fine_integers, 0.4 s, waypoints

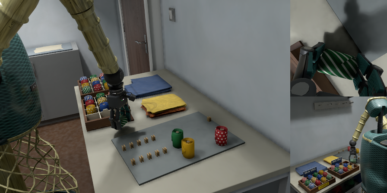R 582 -57 52, 1 0 -100, -50 -87 0, 69. Base. Camera 721 -1089 630, -1 91 -41, 100 -3 -9
58156,-5656,5199,-30334,8101,-90,6949,0,0,0

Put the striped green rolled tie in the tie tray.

57390,-6202,5197,-31085,4301,-84,6404,60,0,-4
